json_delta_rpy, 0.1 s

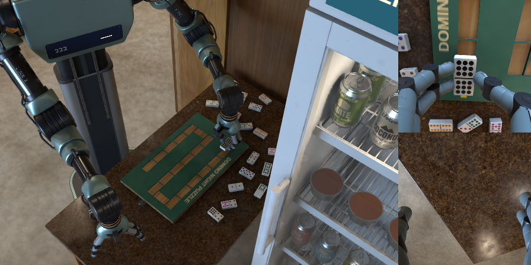R 579 -107 110, 0 0 -100, 0 100 0, 126, tips 0 -75 146, 12 74 147, -12 74 147. L 345 381 66, 0 0 -100, -91 -42 0, 21, tips 0 19 145, 12 -19 146, -12 -19 146. Base. Camera 1235 -139 1398, -57 26 -78, 42 91 0

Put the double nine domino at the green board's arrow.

{"left": {"position": {"x": 1.3, "y": -5.0, "z": -7.1}, "grip": 0.05}}
